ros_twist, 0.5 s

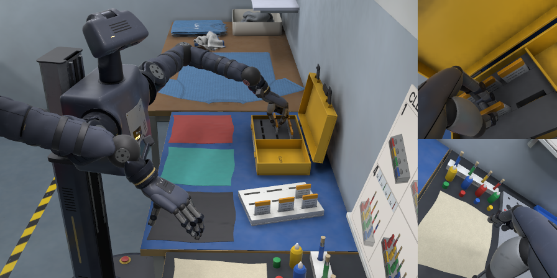R 367 -395 211, 0 0 -100, 100 0 0, 96, tips 15 -12 123, 21 106 124, 4 106 125, -13 107 122, -28 104 102. L 500 472 64, 1 0 -100, -95 -30 -1, 3, tips 15 -35 124, 24 -52 126, 7 -54 125, -10 -43 56, -22 -42 51. Base. Camera 681 -1268 946, -22 85 -48, 97 25 -1

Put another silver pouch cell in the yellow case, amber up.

right_twist: {linear: {x: 0.000, y: 0.000, z: 0.000}, angular: {x: 0.00, y: 0.00, z: 0.00}}
right_gripper: {position: 0.096}
right_thumb: {thumb_x: 0.000, thumb_y: 0.000, thumb_z: 0.000}
right_index: {index_x: 0.000, index_y: 0.000, index_z: 0.000}
right_middle: {middle_x: 0.000, middle_y: 0.000, middle_z: 0.000}
right_ring: {ring_x: 0.000, ring_y: 0.000, ring_z: 0.000}
right_little: {little_x: 0.000, little_y: 0.000, little_z: 0.000}
left_twist: {linear: {x: 0.000, y: 0.000, z: 0.000}, angular: {x: 0.00, y: 0.00, z: 0.00}}
left_gripper: {position: 0.023}
left_thumb: {thumb_x: -0.003, thumb_y: 0.037, thumb_z: 0.004}
left_index: {index_x: 0.002, index_y: -0.041, index_z: 0.003}
left_middle: {middle_x: 0.001, middle_y: -0.033, middle_z: 0.003}
left_ring: {ring_x: 0.000, ring_y: 0.004, ring_z: 0.009}
left_little: {little_x: 0.001, little_y: 0.002, little_z: 0.002}
cmd_vel: {linear: {x: 0.000, y: 0.000}, angular: {z: 0.000}}
